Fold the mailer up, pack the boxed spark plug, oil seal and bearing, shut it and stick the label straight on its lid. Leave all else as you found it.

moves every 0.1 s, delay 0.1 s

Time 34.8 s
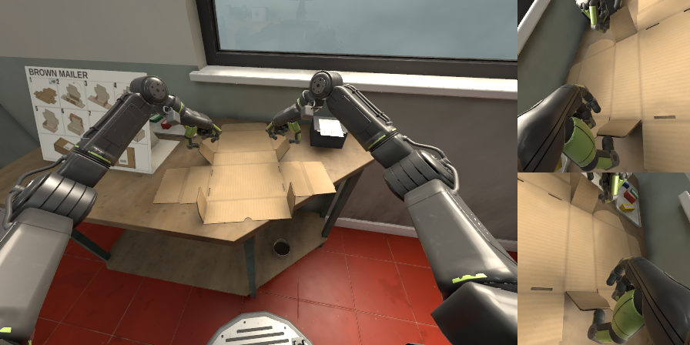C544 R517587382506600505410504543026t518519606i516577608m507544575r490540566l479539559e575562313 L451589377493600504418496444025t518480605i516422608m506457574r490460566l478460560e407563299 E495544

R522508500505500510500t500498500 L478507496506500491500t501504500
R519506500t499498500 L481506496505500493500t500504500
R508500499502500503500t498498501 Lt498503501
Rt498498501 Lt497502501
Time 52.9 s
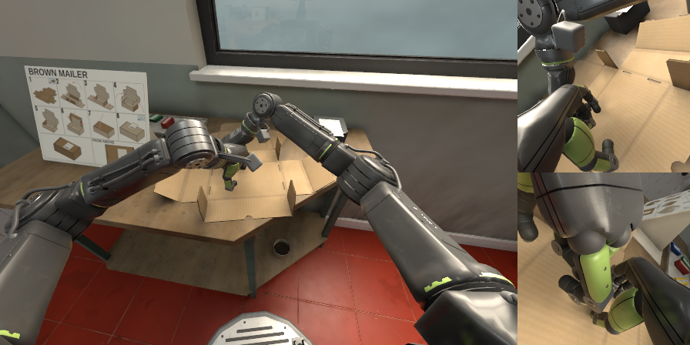C544 R476597361499600500400499495030t515526624i521571625m504569625r487570622l473572609e553568316 L483587338503600509465509407028t516483607i516423608m507457574r490460566l479461560e403571295 E495544

Rt501508498 L503502468503499499500e494503496
Rt500501500i500498500 L504508462
Rt499489503i500501502m500503502 L504514464501500500500
Rm500503501 L503521471499500500500
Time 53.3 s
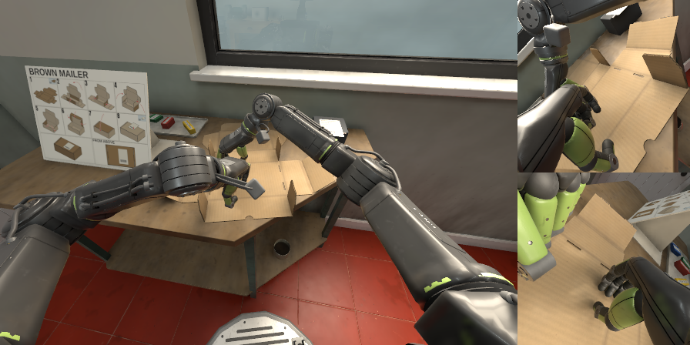C544 R476598361498600500400498496018t516534622i521569624m504567624r487570622l473572609e553568315 L484590325504599512466513407028t516483607i516423608m507457574r490460566l479460560e402572294 E495544

L502525478498500501500
Rt500493501m500502500 L501525487
Rt500493501 L501522494
Rt500493501 L501515501
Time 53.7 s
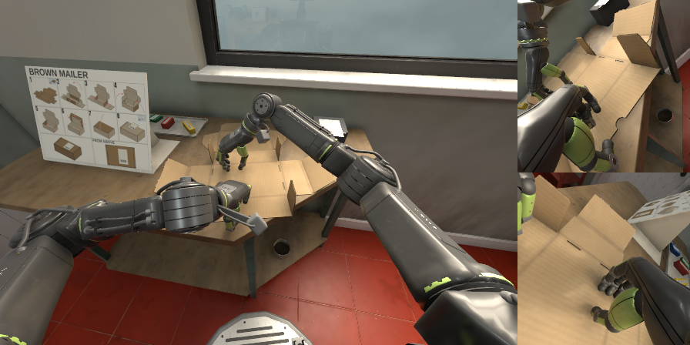C544 R476597361498600500400498496027t515527624i521568625m504570625r487570622l473572609e553568316 L485601317504599510466511407028t516483607i516423608m507457574r490460566l479460560e402579291 E495544

Rt500493501i500502501 L500508506
L499503509
Rt500494501 L499503511
L499503508
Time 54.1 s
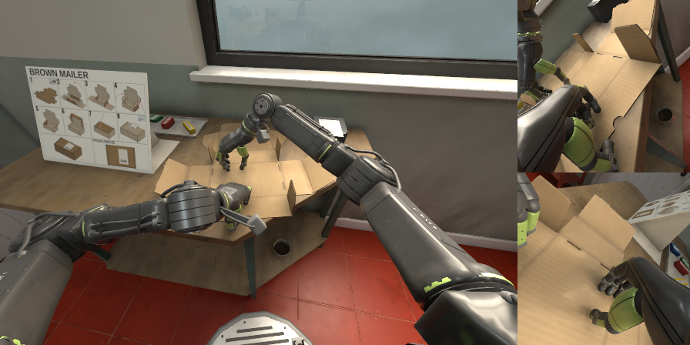C543 R476597361498600501400498496031t515523625i520569626m504570625r487570622l473572609e553568316 L485603320504599510465511407028t516483607i516423608m507457574r490460566l479460560e401581290 E495544

Ri501502500
Rt500497500 L500503503
hold
Rt500497500 L500503503500500500500
L500500504499500500500t498499500
Rt500498500 L500496505497500501500
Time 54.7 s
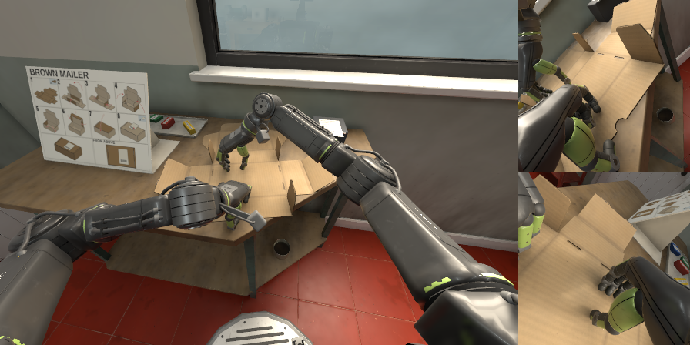C543 R476597361499600501400499496032t515523624i521569625m504570625r487570622l473572609e553568316 L484603321503599509465510407030t517484607i516423608m507457574r490460566l479460560e401581290 E495544

Ri501502501 L500491506496500502500
L500488506495500502500t497497499
Rt500500501 L499487507495500502500e504486508
L499486508495500502500t496496498
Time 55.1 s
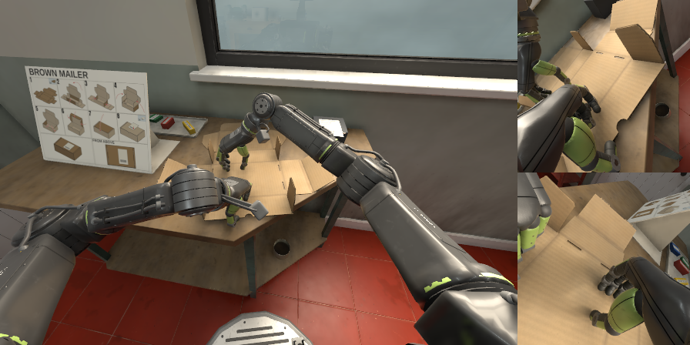C544 R476597361498600500400498496033t515522624i521569625m504570625r487570622l473572609e553568316 L484601322501600503465503406031t518486608i516423608m507457574r490460566l479460560e403578292 E495544

Rt500501501 L499484510496500502500t496496497
Rt500501500 L499483513497500501500t495495497
Rt501501500 L498482517t495495496
Rt502501500 L497482520t495495496
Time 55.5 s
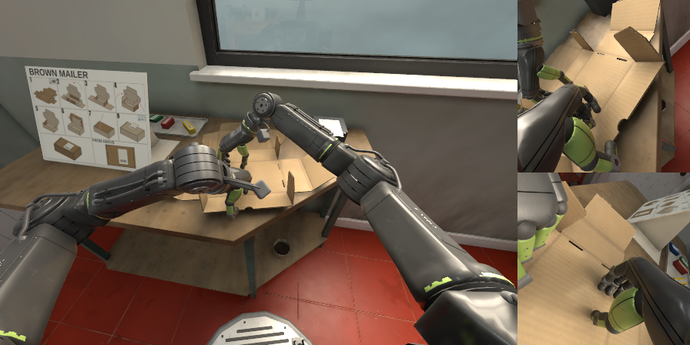C544 R476597362499600501400499496032t513523625i521570626m504570625r487570622l473572609e553568316 L484596325499600496465496406031t518485608i516423608m507457574r490460566l479460560e405573296 E495544

L498484522503500499500
Rt503501500i501501500 L498487523507500498500t496496497
L497490523508500497500
L497494522508500497500t497498498
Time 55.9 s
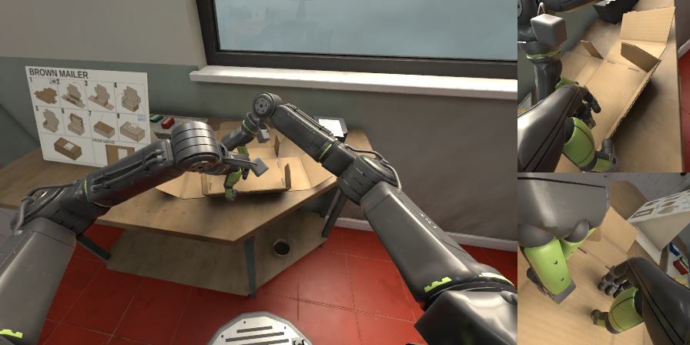C543 R476597362499600501400499496031t513524625i521570626m504570625r487570622l473572609e553568316 L484589333500600501465501406028t516482606i516423608m507457574r490460566l479460560e405570297 E495544

Rt504501500 L498499515505500498500
Lt498501499
Rt504501500i499500500 Lt499502500
L499499501501500500500
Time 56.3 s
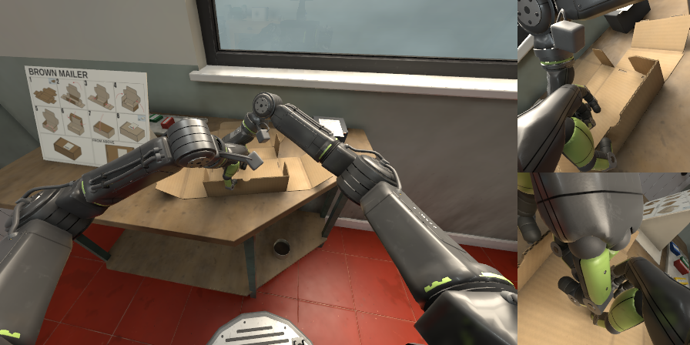C544 R476597361499600501400499496031t514524624i522570625m504570625r487570622l473572609e553568316 L483588338503600508465508407025t514480605i516423608m507457574r490460566l479460560e404570296 E495544

Lt500503500
Rt505501500 Lt501501500i500502500
L499500500499499500500t501499500
Ri500499501 L498501499498497500500t502494499i501506498m500500498r500500498l500500498
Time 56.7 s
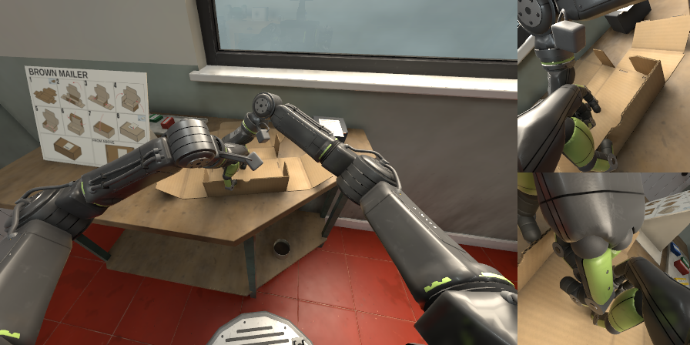C544 R476597361499600501400499495031t514524624i521570625m504570625r487570622l473572609e553568316 L483588339503600508465509407028t515483606i516423608m507457574r490460566l479460560e404570296 E495544

L498501499497496500500t501488498i501510497m500500497r500500497
Rt504501500 L498501499497496501500t501483496i502514495m500500497l500500497
Rt501501500 L498501499497496501500t501484496i502512496m500500497r500500497
L499500499497496501500t501486496i501509497m500500497r500500497l501500498
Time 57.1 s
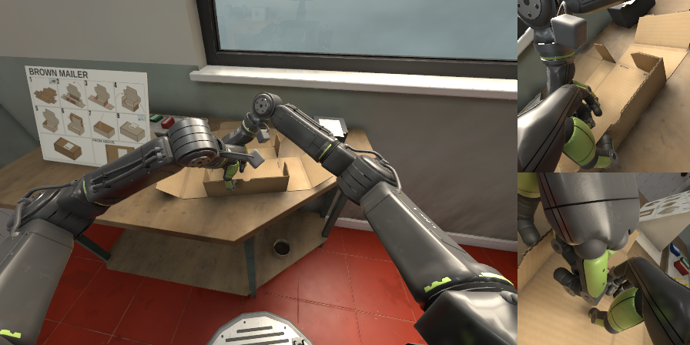C544 R476597361498600500400498495030t518524624i521568626m504570625r487570622l473572609e553568316 L482589338502600505470505405015t516475605i518433605m507456572r490460563l479460557e404570296 E495544

Rt499501500 L499500499496496501500i501507499m500500497l501499498
Ri500502500 L499500500496496501500t502490497i501505500m500500497r500500497l501499498
Rt498501500 L498500500497496501500t501494499i500502502m500500497l500500498
Rt498501500 L498501500497496501500t499507504i498494506m500500506r499500506l500501505
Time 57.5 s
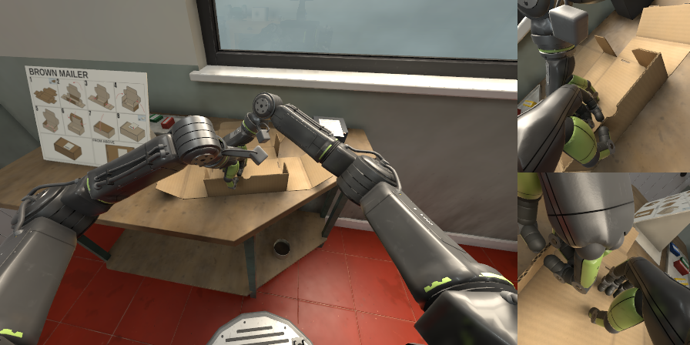C544 R476597361498600500400498496030t518525624i521568626m504570625r487570622l473572609e553568316 L481589337501600499476499403000t518465603i519443602m507457568r491460560l479460555e406570297 E495544

Rt497500500 L498502500497496501500t499506503i498494505r499499505
Ri501501500 L498502500496496501500t499505503i499498503r500500506l500501505
Rt496499500 L497501499496496501500t499496500i500502500r500500501l500500501
L498501499497496500500t500490497i501507497m500500498r500500498l500500498
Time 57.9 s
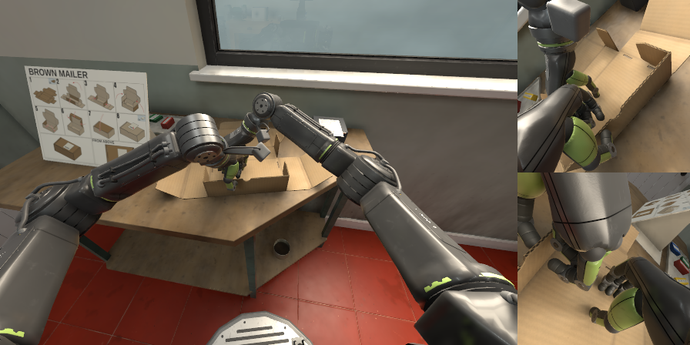C544 R476597361499600500400499496029t518526624i520569625m504570625r487570622l473572609e553568316 L480590337499600495481495402007t518470606i518438608m507457573r490460565l479461559e407569298 E495544

Rt495498500 L498501499497496500500t501485493i503511494m500500497r500500497
Ri501501501m500499500 L497501499496496501500t501481489i503515490m500500497r500500497l501500497
Rt495498500 L498501499496496501500t501485492i502511494m500500497r500500497l501499497e501494502
Rt495498500 L498502499497496501500t501483490i502513492m500500497r500500497
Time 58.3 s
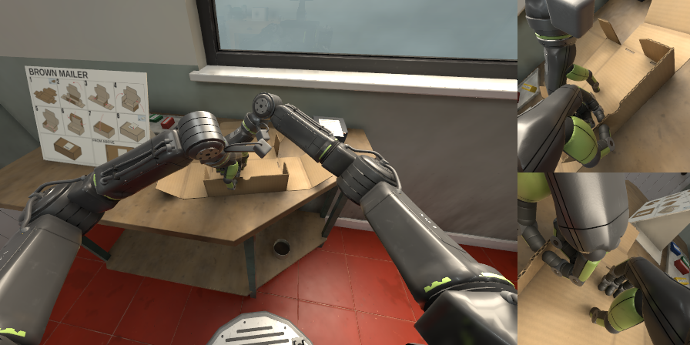C544 R476597361499600500400499496029t516525624i521569625m504570625r487570622l473572609e553568316 L479591336499599490487490401000t519462604i520446605m507457571r490460563l479461557e408569298 E495544

L497502499498497501500m500500497r500500497l500500498e497494500
Lt502481488i503516491m500500497r500500497l500500498
R502507499500500498500t499498500 Lm500500497l500500498
Lm500500497r500499498l500499498
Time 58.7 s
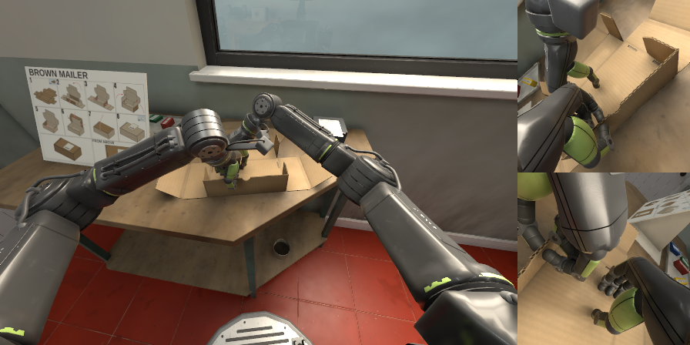C544 R476598361498600500400498496030t513525624i521569625m504569625r487570622l473572609e553568316 L479591335499599487491487401000t519461605i519446605m507457567r490460560l479460554e408567299 E495544

Rt500498500
Rt502500500 Li504516490m500499498r500499498l500499498
Rt503501500
R505500503 L497504499
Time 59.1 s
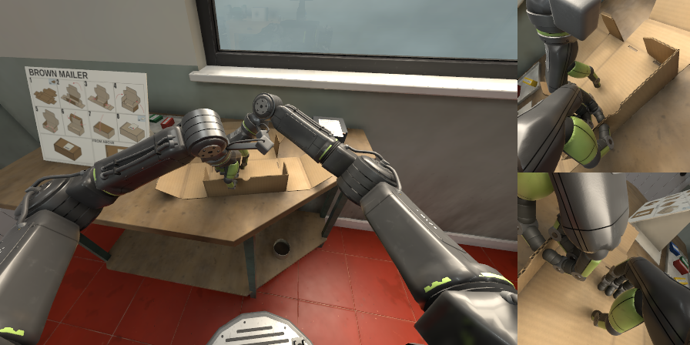C544 R476597361498600501400498496031t513523624i521570625m504569625r487570622l473572609e553568316 L479591335499599487492487401000t519461605i519446605m507456564r490459557l478459552e408567299 E495544

R511490509500499498500 L497505499501500500500m500499499r499498499l500499499
R516480513i500498500 L497507498
R519474513502499500500 L499507497501500501500
R524473513504498500500i499499499 L499507497
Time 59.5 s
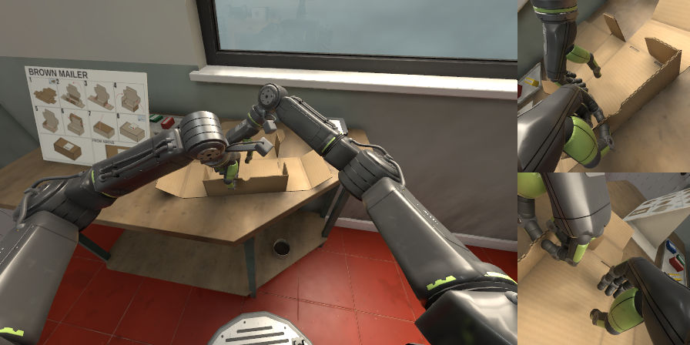C544 R481592365500600501400500495031t515524624i522570626m504569625r487570622l473572609e553565316 L479591335500599490492490401000t519461605i519446605m507455563r490458556l478458551e407567298 E495544

R529473513505498500500 L499507498
R532473514506499500500 L499507498499501500500
R534473514507499500500e520485499
R534476513508498500500e521486498 L499507499499501501500
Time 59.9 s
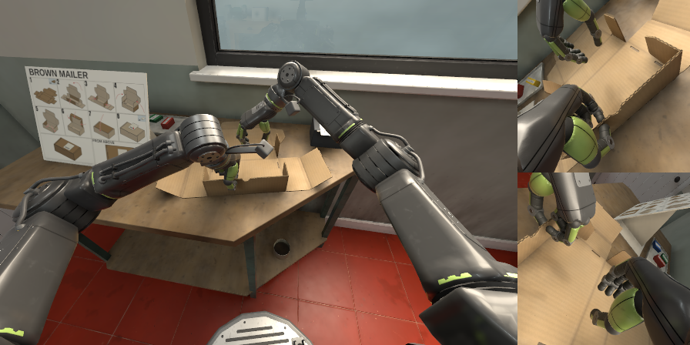C544 R494581372499600509400500493030t515524624i521569625m504569625r487570622l473572609e559559317 L479591335500600491492491401000t520462605i519447604m507455563r490457556l478458551e407567298 E495544

R533480513508498501500
R532489514508499501500
R529500514509500500500 Lt501480486i503515492
R520504510507500500500
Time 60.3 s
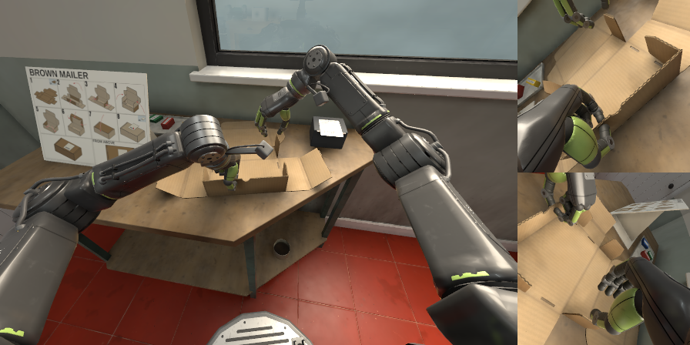C544 R508574378498598522400500491030t515524624i521569625m504569625r487570622l473572609e567555316 L479592335499600491492491401000t520462605i520447604m507455563r490457556l478458551e407567298 E495544

R508502504
hold
L499506498
hold
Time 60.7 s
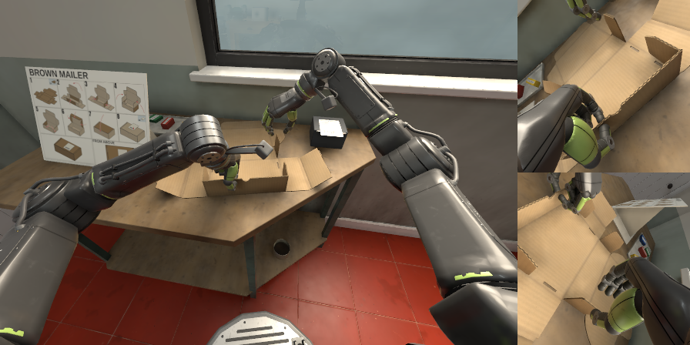C544 R512575380498597526400500491030t515524624i521569625m504569625r487570622l473572609e571556315 L479592335499600491492491401000t520462605i520447604m507455563r490457556l478458551e407567298 E495544

hold
R499510499
R499521499500501500500
R500526500
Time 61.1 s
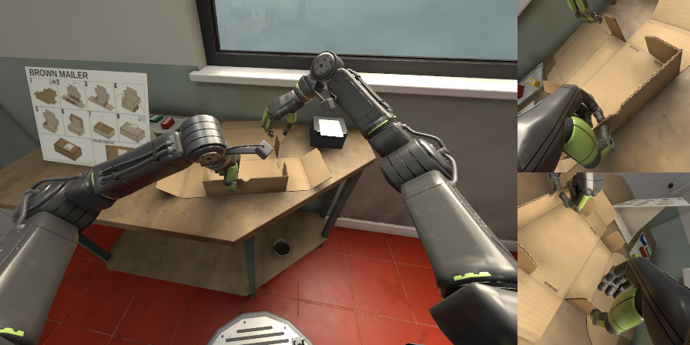C544 R512578380498597526400500491030t515524624i521569625m504569625r487570622l473572609e571557314 L479592335499600491492491401000t520462605i520447604m507455563r490457556l478458551e407567298 E495544

R501524500
R500514499
R500504499
hold
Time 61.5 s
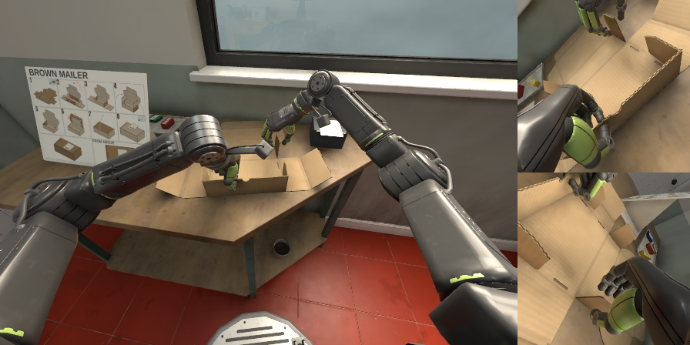C544 R512587380498597526400500492030t515524624i521569625m504569625r487570622l473572609e573563313 L479592335499600491492491401000t520462605i520447604m507455563r490457556l478458551e407567298 E495544

Rt500504500i500496500m500495500r500494500l500495500
hold
Rr500494500l500495500
Rt500503500i500496500m500495500r500494500l500495500
Rt500503500i500496500m500495500r500494500l500495500
